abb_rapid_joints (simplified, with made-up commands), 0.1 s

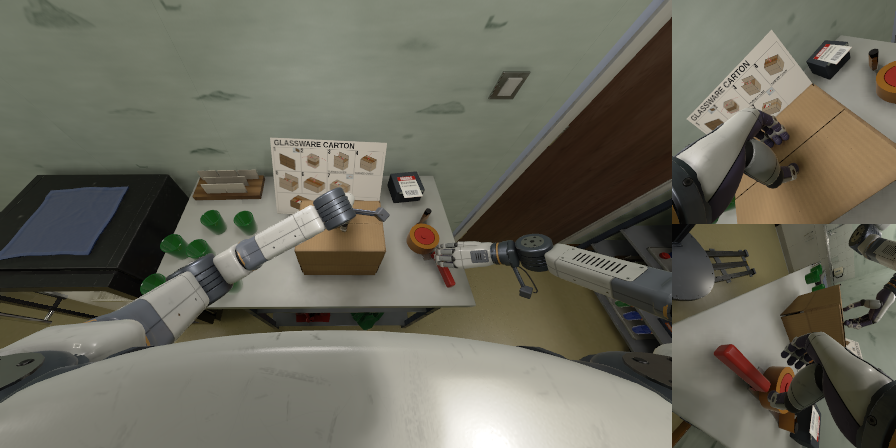R joints 32 75 -76 90 144 -34 -148, 422 -372 100, 49 9 -87, -18 98 0, 55, tips 15 14 124, 21 86 125, 4 81 125, -12 81 122, -27 83 109. L joints 35 13 -61 105 8 -89 55, 496 -28 209, 0 -1 -100, -99 15 0, 39, tips 15 -19 124, 21 -73 125, 4 -73 125, -12 -76 122, -27 -78 109. Torso joints 919. Base. Head 0 57. Camera 119 0 777, 54 0 -84, 0 -100 0
T_ROB_R: MoveAbsJ [32.4,75.5,-76.4,90.1,144.2,-34.4,-147.7], v10, fine, tool0;
T_ROB_R: g_MoveTo 55.0;
T_ROB_R: Set_thumb [14.9,13.5,124.4];
T_ROB_R: Set_index [20.9,86.4,125.4];
T_ROB_R: Set_middle [3.5,80.6,125.4];
T_ROB_R: Set_ring [-12.4,81.0,121.9];
T_ROB_R: Set_little [-27.3,83.1,109.0];
T_ROB_L: MoveAbsJ [35.4,12.9,-60.6,105.5,7.7,-88.8,55.2], v10, fine, tool0;
T_ROB_L: g_MoveTo 39.3;
T_ROB_L: Set_thumb [15.3,-18.8,123.8];
T_ROB_L: Set_index [20.9,-72.7,124.8];
T_ROB_L: Set_middle [4.4,-73.4,124.9];
T_ROB_L: Set_ring [-12.4,-75.5,121.7];
T_ROB_L: Set_little [-27.5,-77.6,109.4];
Set_torso [918.9];
Set_base [0.0,0.0,0.0];
Set_head [0.0,57.3];

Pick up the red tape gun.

T_ROB_R: MoveAbsJ [31.3,73.6,-75.9,87.7,144.8,-34.6,-149.3], v100, fine, tool0;
T_ROB_R: g_MoveTo 46.8;
T_ROB_R: Set_thumb [14.9,17.6,123.9];
T_ROB_R: Set_index [21.0,81.6,125.5];
T_ROB_R: Set_middle [3.6,77.6,125.4];
T_ROB_R: Set_ring [-12.4,78.2,121.9];
T_ROB_R: Set_little [-27.3,80.2,109.0];
T_ROB_L: MoveAbsJ [35.2,13.0,-60.9,105.1,7.6,-88.6,55.2], v30, fine, tool0;
T_ROB_L: g_MoveTo 43.1;
T_ROB_L: Set_thumb [15.1,-16.5,124.3];
T_ROB_L: Set_index [20.9,-73.8,125.5];
T_ROB_L: Set_middle [4.4,-74.4,125.4];
T_ROB_L: Set_ring [-12.6,-75.6,121.7];
T_ROB_L: Set_little [-27.4,-77.8,109.4];
Set_head [0.1,57.3];
